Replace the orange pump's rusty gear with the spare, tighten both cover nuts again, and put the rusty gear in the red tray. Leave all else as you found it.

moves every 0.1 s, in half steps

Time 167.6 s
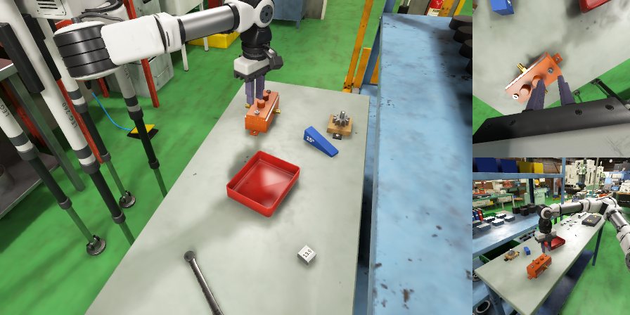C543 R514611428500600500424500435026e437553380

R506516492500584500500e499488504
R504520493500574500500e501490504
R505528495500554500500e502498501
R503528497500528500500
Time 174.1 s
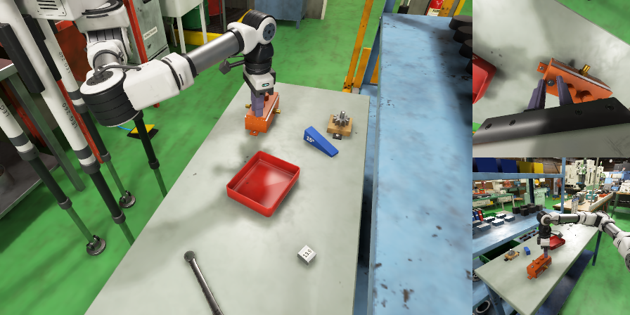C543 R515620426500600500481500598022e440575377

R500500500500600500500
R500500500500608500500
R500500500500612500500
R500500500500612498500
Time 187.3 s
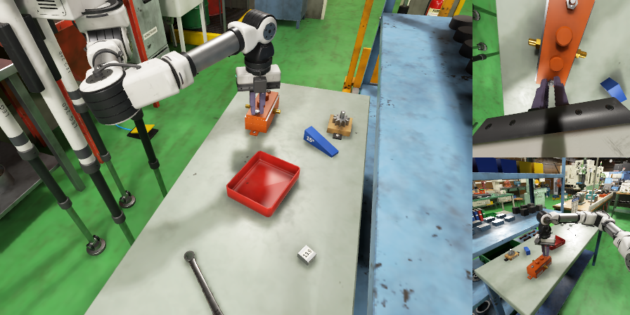C543 R515620426500600500598500518012e440574377

R500500502502390500500
R500500502500388502500e498484500
R500500502500388502500
R500500500500388500500
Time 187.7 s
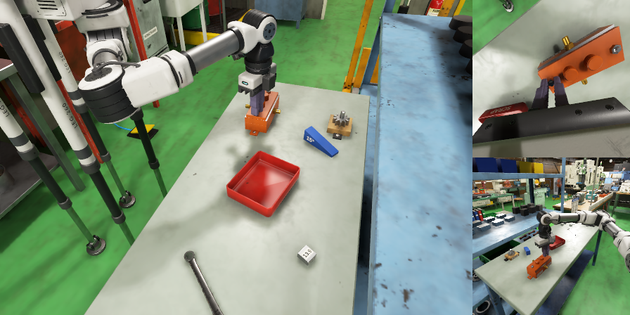C543 R515620426500600500554500584012e440573377

R500498500502388500500
R500498502502390501500
R500500502500396502500
R500500502500408500510
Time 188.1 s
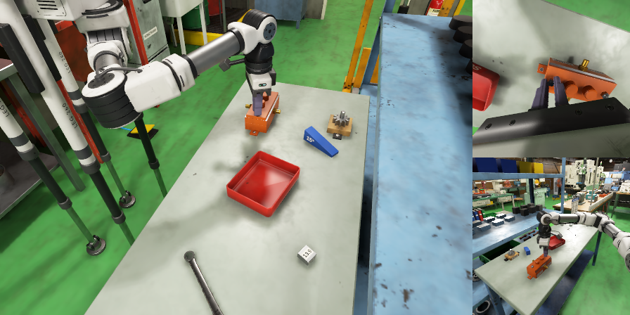C543 R515620426500600500478500598012e440576377

R500500500500444500500
R500500500500480500500
R500500502500496500500
hold
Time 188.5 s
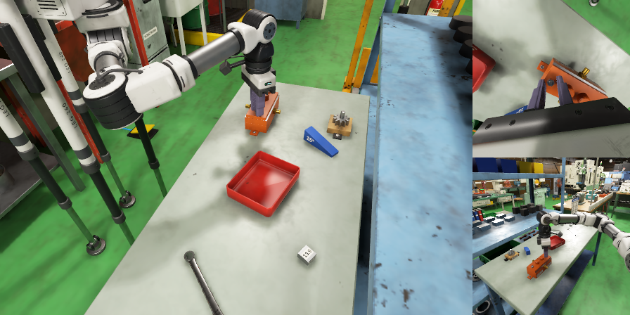C543 R515620426500600500462500592022e441576377

hold
R500500498500508500500
R500500498500540500500
R500500500500576500500
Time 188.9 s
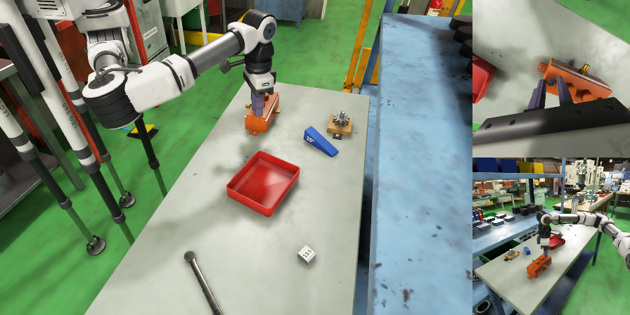C543 R515620426500600500481500598022e440576377

R500500500500598500500
R500500500500608500500
R500500500500610498500
R500500500498610499500
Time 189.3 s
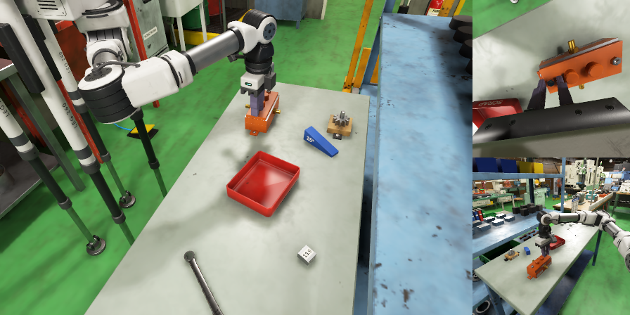C543 R515620426500600500556500583022e440573377

R500498500500612500500
R500500500500612500500
R500500500500612500500
R500500500500612498500
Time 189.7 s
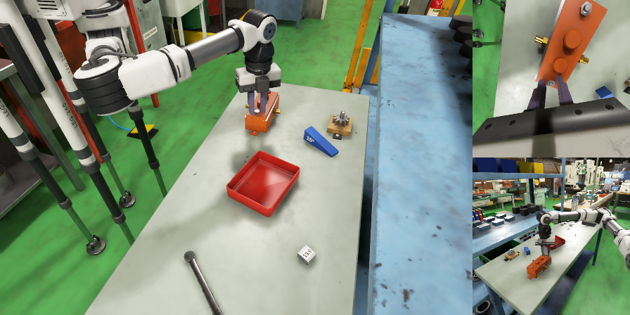C543 R515620426500600500599500515022e439568378

R500500500500610498500e496486501
R498500500500610500500
R500500500500612500500
R500500500500612500500
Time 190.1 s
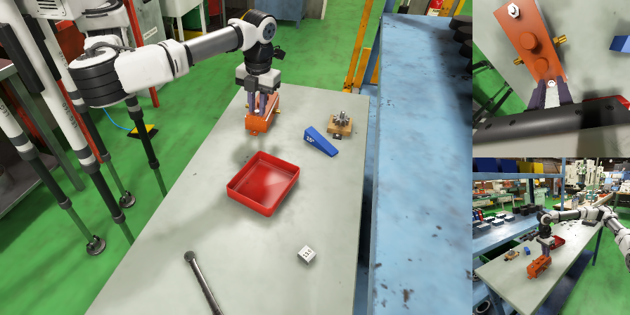C543 R515620426500600500578500437022e438565378

R500500500498612500500
R500500500498612500500
R500500500500610498500
R500500500500610498500
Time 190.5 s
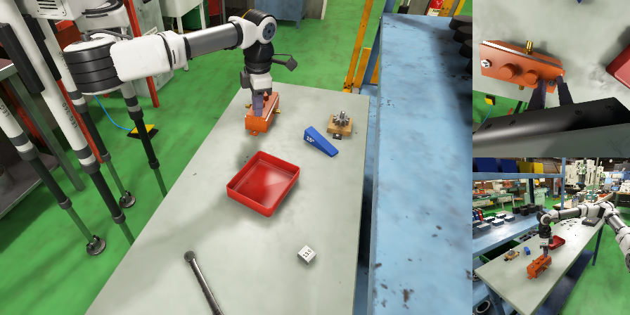C543 R515620426500600500507500400022e438559379

R500500500500612500500
R500500500500612500500e497476507
R500500500498612500500
R500500500498610500500e499480506
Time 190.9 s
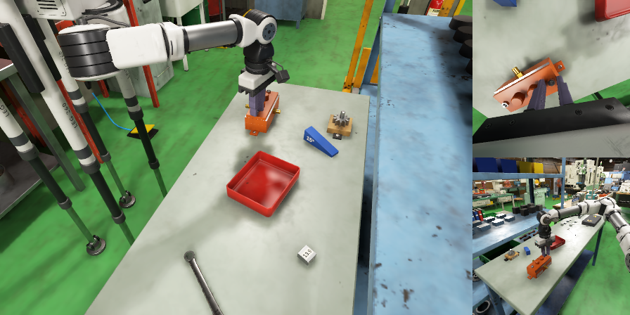C543 R515620426500600500431500427022e437553381

R500498500500610498500e500502500
R500500500500610498500e498502499
R500500500500606500500e500496502
R500500500500592500500e501510498
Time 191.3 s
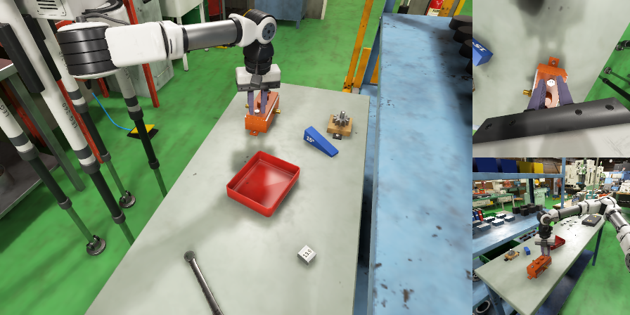C543 R515619426500600500400500497022e437552381

R500500500500556500500
R500500500500520500500
hold
R500500500500500500487
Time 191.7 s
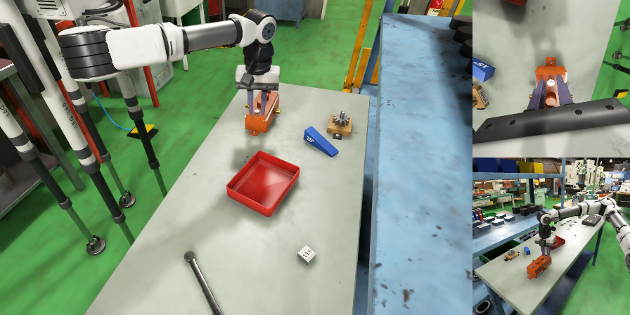C543 R515619426500600500401500513022e437553381

hold
hold
hold
R500500500500500500495
hold
R500500500500500500504
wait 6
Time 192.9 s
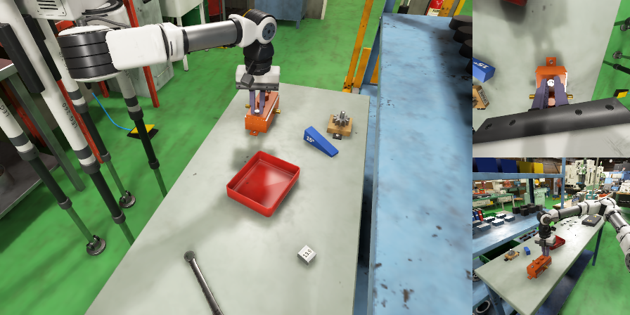C543 R515619426500600500401500514012e437554381

R500500500500460500500
R500500500500420500500e502528491
R500500500500400500500
R500500500500394500500
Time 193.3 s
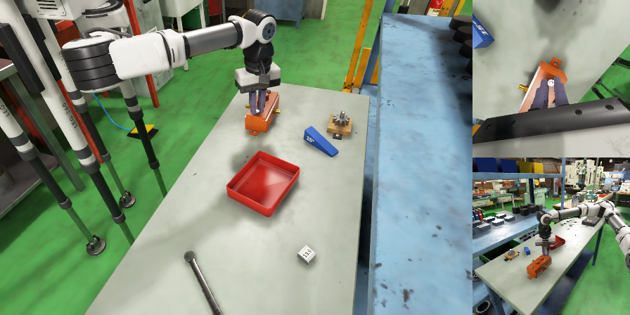C543 R515619426500600500409500458012e438558379

R500500500500390500500
R500500500500388500500
R500500500500388502500
R502500500500388502500
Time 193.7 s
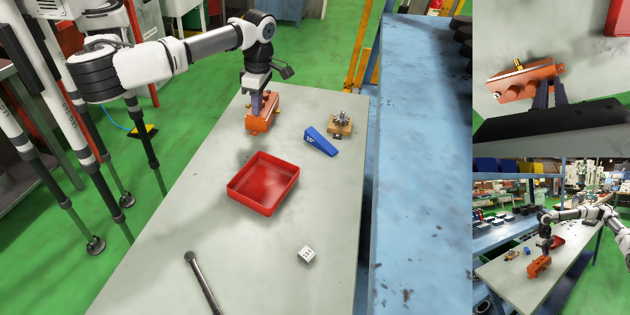C543 R515619426500600500470500405012e438563378

R502500500502388500500
R502500501502390500500e503530495
R502500501500390500500
R502500501500388500500
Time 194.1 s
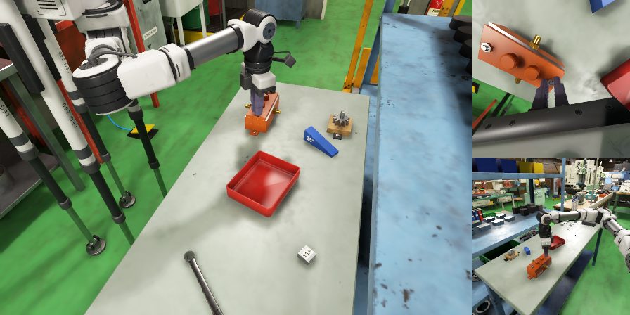C543 R515619426500600499540500408012e439568378

R500500502502388500500
R500500502502388501500
R500500502502388501500
R500500502502388501500
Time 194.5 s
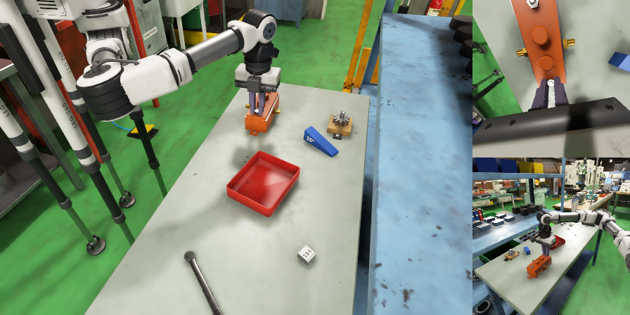C543 R515619426500600500597500477012e440571377

R500500502502388500500
R500500502500388500500
R500500502500390502500e500498500
R500500502502390501500e498488500
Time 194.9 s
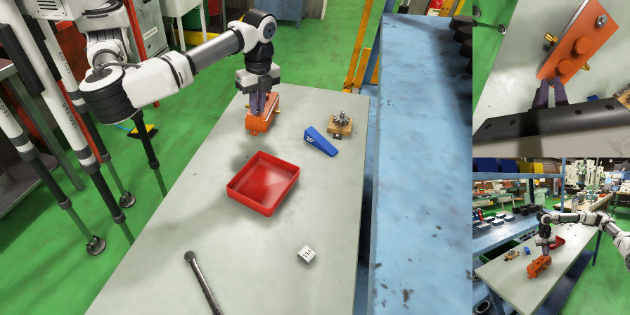C543 R515619426500600500583500556012e440573377

R499500502502388501500
R499500502500388500500
R499500502500388500500
R499500502500390502500
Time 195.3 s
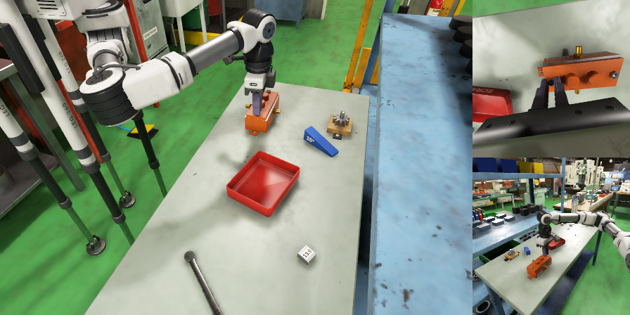C543 R515619426501600500515500599012e440574377

R499500502500396502500
R498500500500408502510
R498500500500442502500
hold
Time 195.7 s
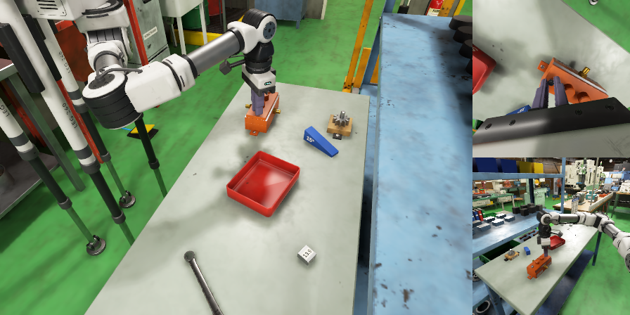C543 R515619426500600500462501593012e440576377

hold
hold
hold
R500500500500506500500
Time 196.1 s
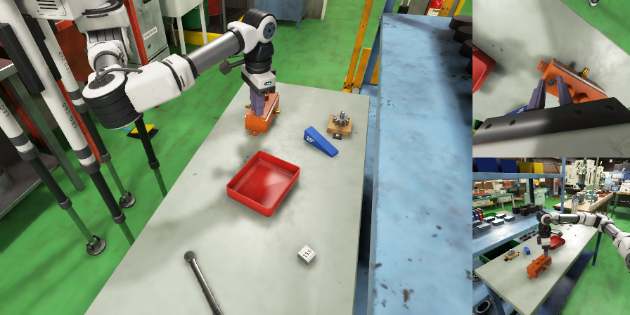C543 R515619426500600500463500593022e440576377

R500500500500538500500
R500500500500576500500
R500500500500600500500
R500500500500608498500
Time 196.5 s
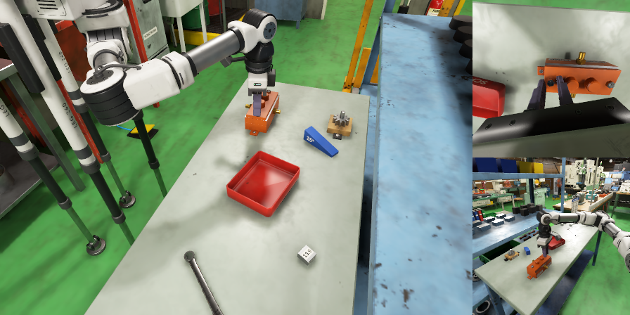C543 R515619426500600500519500598022e440574377

R500500500500610498500
R500500500500610500500
R500500500500612500500
R500500500500612500500e498490500
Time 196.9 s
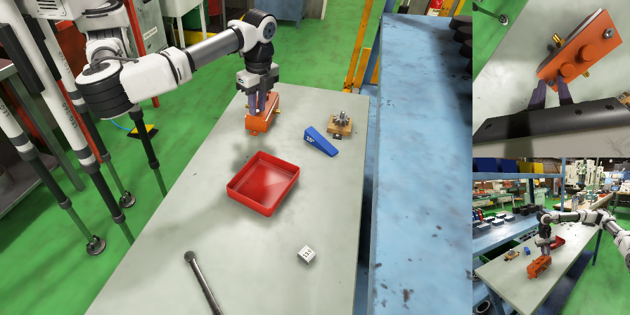C543 R515619426500600500585500553022e439570377

R500500500500612500500
R500500500500610500500
R500500500498610499500
R500500500498612499500
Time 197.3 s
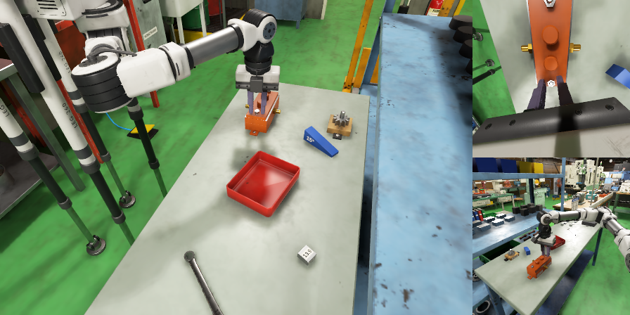C543 R515619426500600500597500474022e439567378

R500500500500612500500
R500500500500612500500
R500498500500612498500
R500500500500610498500
